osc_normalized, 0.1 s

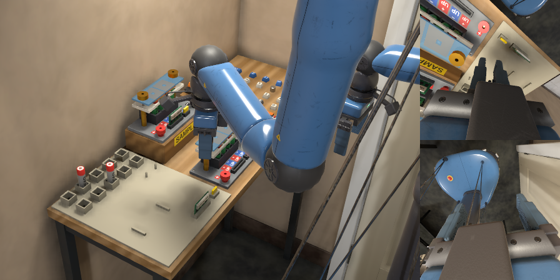R 150 -216 99, 0 0 -100, 0 -100 0, 94. L 388 51 116, 0 0 -100, -50 87 0, 17. Base. Camera -169 864 876, 45 -67 -60, -82 -58 3

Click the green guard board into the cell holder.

[0.000, 0.000, 0.000, 0.000, 0.000, 0.000, -1.00, -0.032, 0.049, -0.015, 0.002, 0.001, 0.277, 0.63, 0.000, 0.000, 0.000]
